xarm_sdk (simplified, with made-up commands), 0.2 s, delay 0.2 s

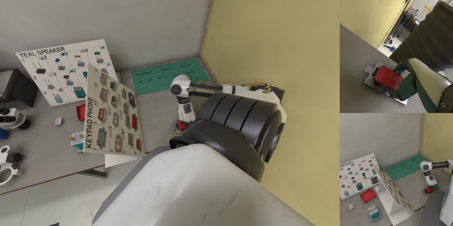R 161 -364 32, -3 -1 -100, -83 56 1, 48, tips 15 15 124, 24 78 125, 5 78 125, -10 42 58, -22 41 53. Base. Head -50 60. Camera 32 -56 684, 32 -38 -87, -76 -64 0
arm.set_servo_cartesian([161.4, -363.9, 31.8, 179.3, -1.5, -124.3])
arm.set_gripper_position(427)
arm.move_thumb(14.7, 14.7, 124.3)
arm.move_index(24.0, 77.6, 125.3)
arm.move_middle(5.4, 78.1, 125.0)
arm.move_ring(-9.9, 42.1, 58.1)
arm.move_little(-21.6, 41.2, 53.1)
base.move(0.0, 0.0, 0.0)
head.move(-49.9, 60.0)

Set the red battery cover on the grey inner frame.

arm.set_servo_cartesian([161.5, -364.1, 31.1, 179.3, -1.4, -124.7])
arm.set_gripper_position(504)
arm.move_thumb(14.4, 10.1, 124.3)
arm.move_index(24.0, 82.2, 125.4)
arm.move_middle(5.4, 82.8, 125.1)
arm.move_ring(-10.1, 41.4, 58.7)
arm.move_little(-21.2, 41.2, 53.2)
head.move(-49.9, 59.9)
